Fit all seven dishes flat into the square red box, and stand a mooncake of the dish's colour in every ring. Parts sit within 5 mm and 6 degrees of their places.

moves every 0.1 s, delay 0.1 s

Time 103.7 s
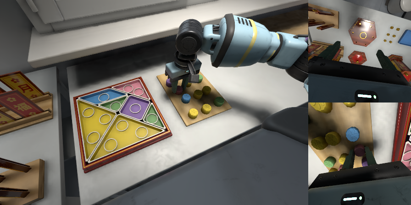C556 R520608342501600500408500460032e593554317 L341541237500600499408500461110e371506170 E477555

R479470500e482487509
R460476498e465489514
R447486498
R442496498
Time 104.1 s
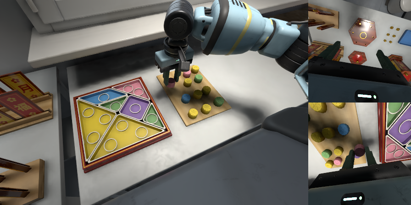C556 R508597341500600500409500460032e585549321 L341541237500600499408500461110e371506170 E477555

R443501498
R447503497
R460507498
R474511499e477502499
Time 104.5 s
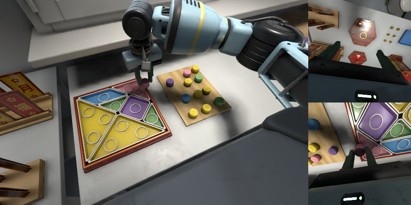C556 R484597340501600500409501460032e562550325 L341541237500600499408500461110e371506170 E477555

R488508500500500501500
R496502500
hold
hold
R500507500
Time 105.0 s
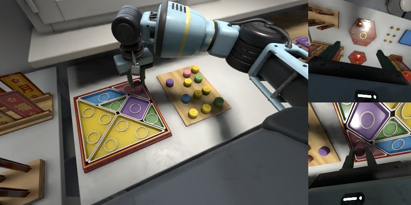C556 R479600340500600500408500460032e555551325 L341541237500600499408500461110e371506170 E477555

R500513500
R500515500
R500514500
R500511500
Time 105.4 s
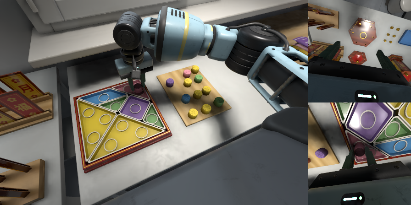C556 R479604340500600500408500460032e555553324 L341541237500600499408500461110e371506170 E477555

R500506500500500500508
R500502500
hold
hold
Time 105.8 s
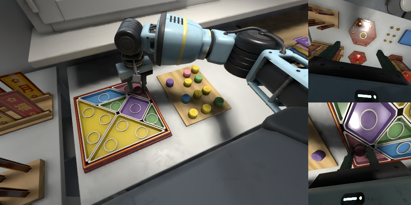C556 R479607340500600500408500460040e555555324 L341541237500600499408500461110e371506170 E477555

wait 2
R505488502
R513477505500500500503
R532479513
R550490519500500500500e547492499
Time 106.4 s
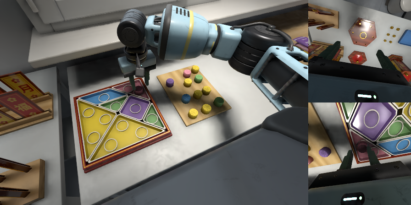C556 R483601342500600500409500459043e558553325 L341541237500600500408500461110e371506170 E477555

R558497522e551494496
R554501520e547497493
R541506515
R527510510
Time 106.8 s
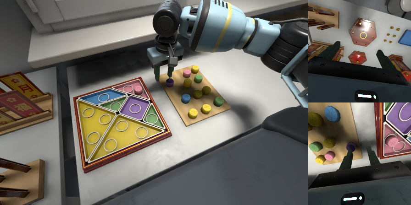C556 R507600350500600500408500460043e577550323 L341541237500600500408500461110e371506170 E477555

R513508506
R504503502
hold
hold
R500506499
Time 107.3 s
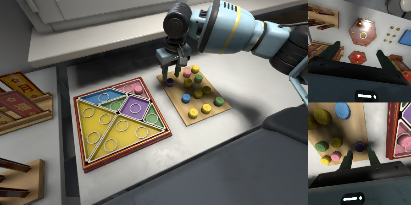C556 R512603353500600500408500460043e583551322 L341541237500600500408500461110e371506170 E477555

R500512499
R500513499
R499511500
R499508500
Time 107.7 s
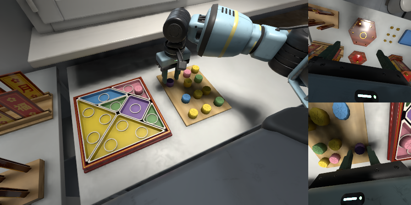C556 R512606352500600500408500460043e583553321 L341541237500600499408500461110e371506170 E477555

R500504500
hold
hold
R500500500500500500497
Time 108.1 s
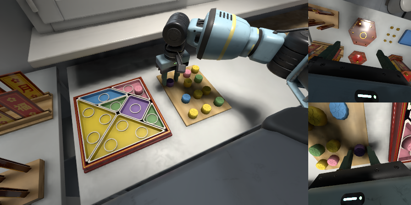C556 R512609352500600500408500460043e583554321 L341541237500600499408500461110e371506170 E477555

R500500500500500500496
hold
R500500500500500500497
hold
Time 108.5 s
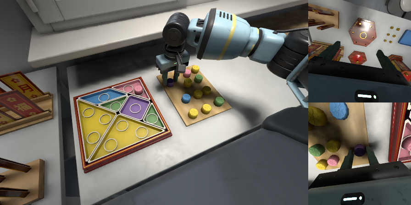C556 R512609352500600500408500460036e583554321 L341541237500600499408500461110e371506170 E477555

R500500500500500500497
hold
R500500500500500500497
hold
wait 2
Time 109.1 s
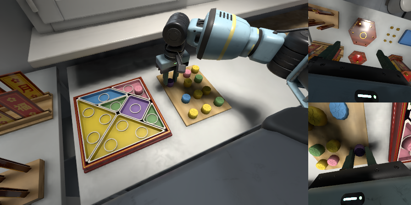C556 R512609352500600500408500460032e583554321 L341541237500600499408500461110e371506170 E477555

hold
R500487500
R498475498
R487470489
R476474478e486488505
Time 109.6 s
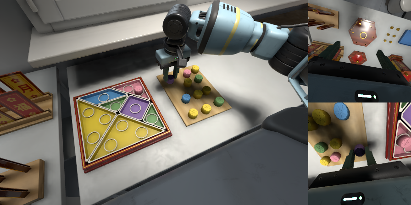C556 R511602351500600500408500460032e583552322 L341541237500600499408500461110e371506170 E477555

R467483470e478492506
R462494465e472498506
R461500463
R462500464
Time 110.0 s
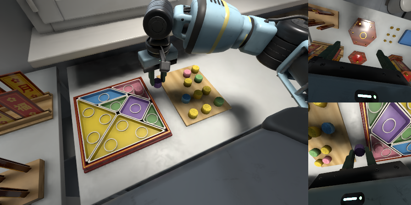C556 R496596338500600500408500460032e574549324 L341541237500600499408500461110e371506170 E477555

R463502466
R465504468
R474507475
R483510484
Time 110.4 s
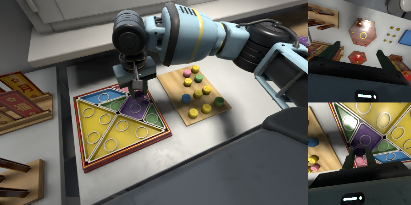C556 R481597323500600500409500460032e559551325 L341541237500600499408500461110e372506170 E477555

R492507493
R497502498
R500500500
hold
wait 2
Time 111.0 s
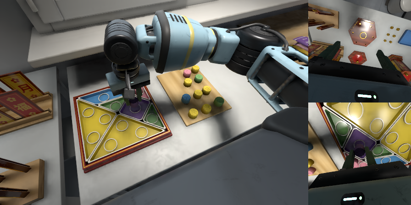C556 R478599320500600500408500460032e555553324 L341541237500600499408500461110e371506170 E477555

R500507500e501500500
R500514500
R501516501
R501514500
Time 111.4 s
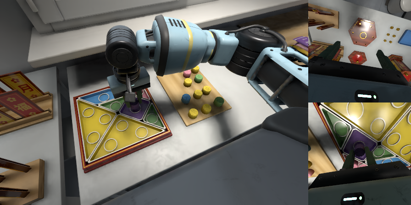C556 R478603320500600500408500460032e555553324 L341541237500600500408500461110e371506170 E477555

R500510500
R500506500500500500508
R500503500
hold
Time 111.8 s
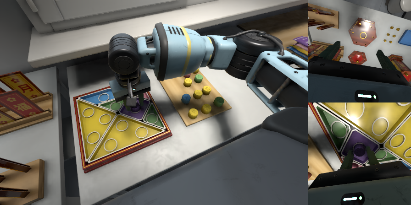C556 R478607320500600500408500460040e555556324 L341541237500600499408500461110e371506170 E477555

hold
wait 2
R503489500
R509478499500500500504
R526479497
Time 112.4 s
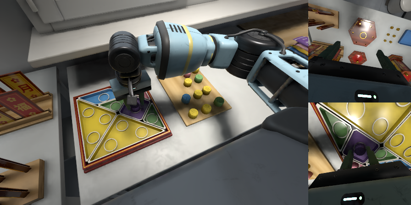C556 R479604320500600500408500460041e556555324 L341541237500600499408500461110e371506170 E477555

R544487495e543492500
R554495494e553496496
R555499493500500500500e555497492
R555501493
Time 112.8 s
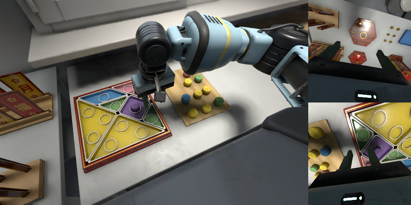C556 R498600318500600500408500460044e572552324 L341541237500600500408500461110e371506170 E477555

R554500494
R552501494
R548503494
R537507495
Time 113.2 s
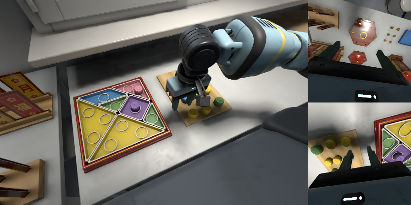C556 R521600315499600500408499460044e596551317 L341541237500600500408500461110e371506170 E477555

R524509497
R511507499
R503502500
hold
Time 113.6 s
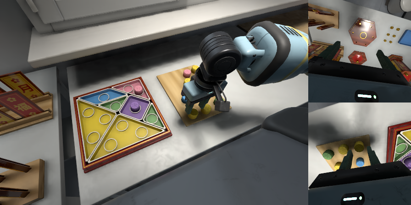C556 R530603314499600500408499460044e607551310 L341541237500600500408500461110e371506170 E477555

hold
R501506500
R501512499
R501513499
R500511500
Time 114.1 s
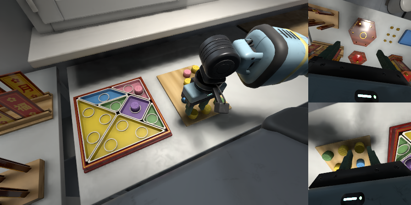C556 R530605314500600500408500460044e607552310 L341541237500600499408500461110e371506170 E477555

R500507500
R500504500
hold
hold
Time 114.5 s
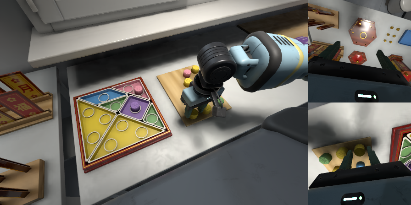C556 R530608314500600500408500460044e608553309 L341541237500600499408500461110e371506170 E477555

R500500500500500499497
R500500500500500499496
R500500500500500500500
hold
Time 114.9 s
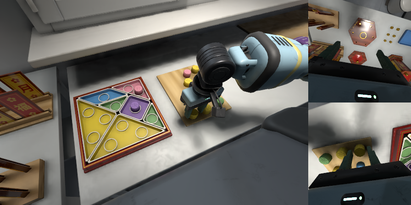C556 R530609314501600500408501460044e607553310 L341541237500600499408500461110e371506170 E477555

hold
R500500500500500500497
hold
R500500500500500500497
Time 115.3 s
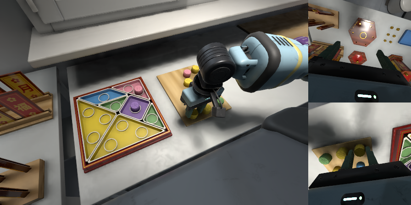C556 R530609314500600500408500460037e607553310 L341541237500600499408500461110e371506170 E477555

hold
R500500500500500500497
hold
hold
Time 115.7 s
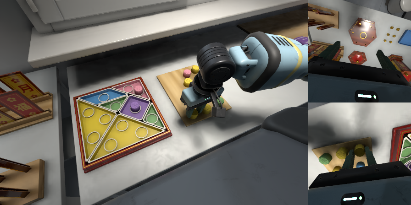C556 R530609314500600500408500460032e607553310 L341541237500600499408500461110e371506170 E477555

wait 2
R500487500e499490502
R497474499e497487504
R483470494e484492512
R467474488e467496521
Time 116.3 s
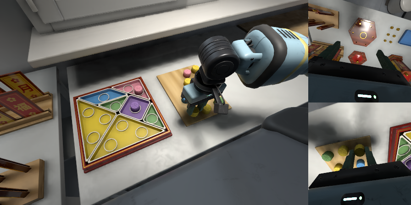C556 R530603314500600500408500460032e607550310 L341541237500600500408500461110e371506170 E477555

R455485484500500500500e452500525
R449494481e444503524
R449500480e441504520
R449500480e441503515
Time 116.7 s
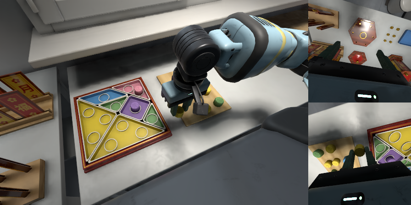C556 R512596307500600500408500460032e588550320 L341541237500600499408500461110e371506170 E477555

R450501481e445504510
R454503482500500501500e448504504
R465508486e462506501
R478510492
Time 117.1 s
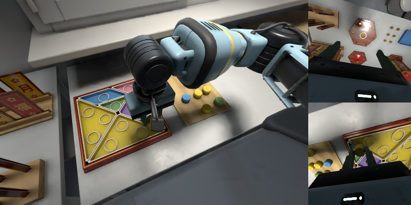C556 R491597299501600500408501460032e563552325 L341541237500600499408500461110e371506170 E477555

R490507496
hold
R499501500
hold
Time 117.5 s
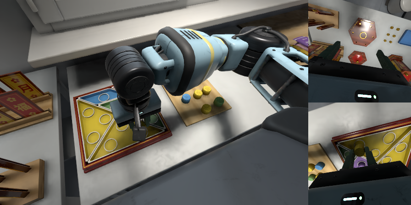C556 R485599296500600500408500460032e556553324 L341541237500600499408500461110e371506170 E477555

R500501500
R501506500
R501513499
R501516499
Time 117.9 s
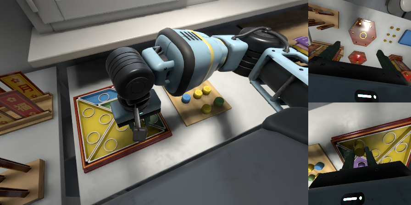C556 R485600297500600500408500460032e557554324 L341541237500600500408500461110e371506170 E477555

R500515500
R500510500
R500506500500500500508
R500503500
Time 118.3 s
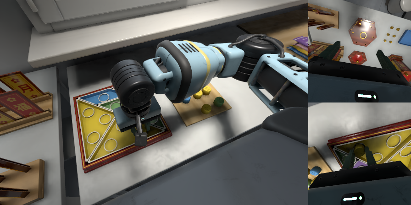C556 R485607296500600500408500460032e557558324 L341541237500600499408500461110e371506170 E477555

hold
hold
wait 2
R503488502500499500500
R507478506500497500503
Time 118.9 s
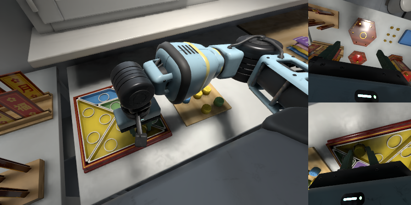C556 R485607296500600500408500460040e557558324 L341541237500600499408500461110e371506170 E477555

R521480518500492500500
R536488530500487500500e546486500
R543494536500485500500
R543498536500485500500
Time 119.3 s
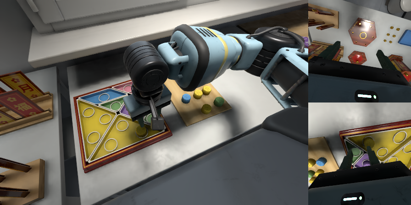C556 R494600304500600500414500450043e568553324 L341541237500600500408500461110e372506170 E477555

R542501536500484499500
R543501536500484499500
R542501535500485500500
R538503532500486500500
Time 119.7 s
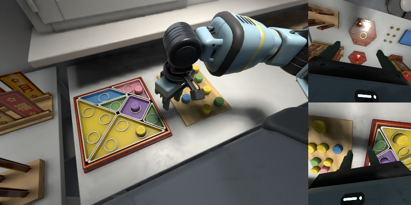C556 R512599320500600500428500431043e590551319 L341541237500600500408500461110e371506170 E477555

R529507524500489499500e523496489
R519510516500493499500
R509507509501496500500
hold
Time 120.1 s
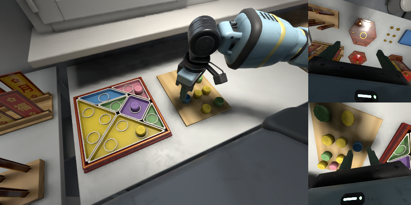C556 R525602331500600500440500420043e601549314 L341541237500600500408500461110e371506170 E477555

hold
hold
hold
R500505499499500500500
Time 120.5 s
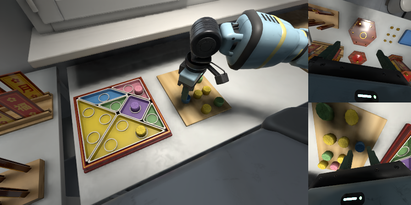C556 R526603331500600500441500419043e602550314 L341541237500600499408500461110e371506170 E477555

R500511498
R500513499
R500511499
R500507500
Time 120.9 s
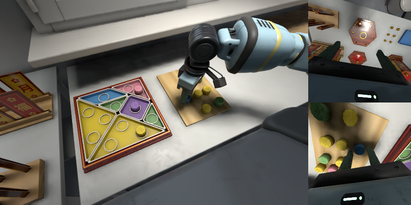C556 R526607331500600500441499419043e602551314 L341541237500600499408500461110e371506170 E477555

R500504500
hold
hold
R500500500500500499497
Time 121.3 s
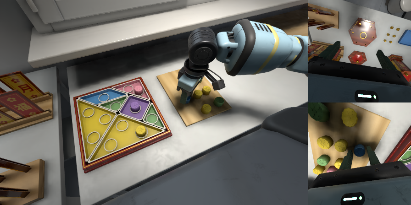C556 R526609331500600500441499419043e602552313 L341541237500600499408500461110e371506170 E477555

R500500500500500499496
R499500500500500500500
R500500500500500501497
hold
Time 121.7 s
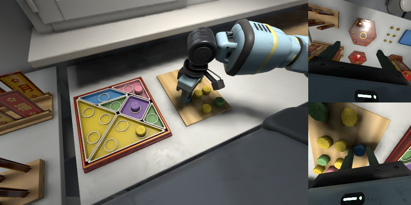C556 R526609331500600500441500419036e601552314 L341541237500600499408500461110e371506170 E477555

R500500500500500500497
hold
R500500500500500500497
hold
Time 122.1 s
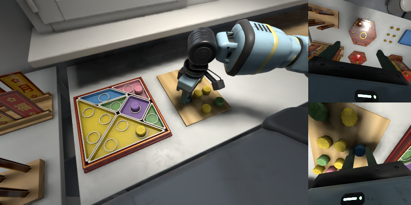C556 R526609331500600500441500419032e601552314 L341541237500600499408500461110e371506170 E477555

hold
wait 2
R500486500
R496473500
R479470501
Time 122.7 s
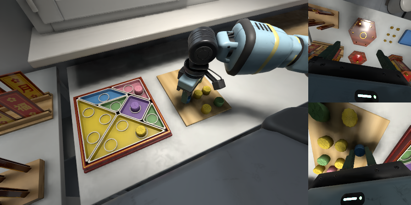C556 R526607331500600499441499419031e602551314 L341541237500600499408500461110e371506170 E477555

R459476501e460491520
R446486502
R441495502
R439500501
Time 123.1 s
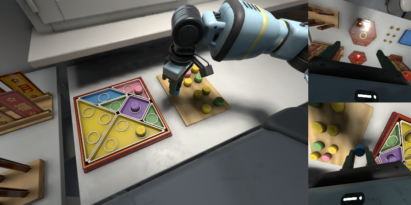C556 R511596331500600500441500419031e587548321 L341541237500600499408500461110e371506170 E477555

R440501501
R441501502e441497505
R440500502
R440500502
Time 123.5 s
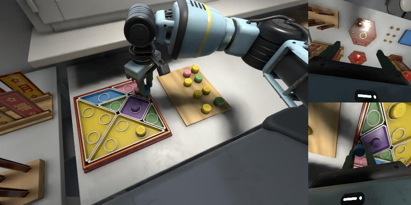C556 R484596332501600499441500419031e561549325 L341541237500600499408500461110e371506170 E477555

R440501502
R442502502
R447504502
R459508502
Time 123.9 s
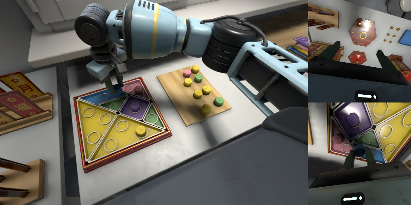C556 R459597332501600499441500419031e535548321 L341541237500600499408500461110e371506170 E477555

R473511502
R488508502
R497503501
hold
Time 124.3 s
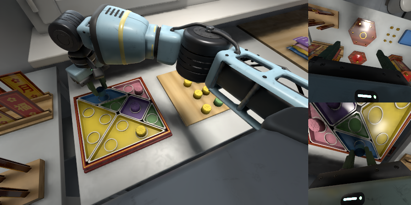C556 R446600333500600500441500419031e521549316 L341541237500600499408500461110e371506170 E477555

hold
R500506500e500498501
R500512500e500502500
R500514500
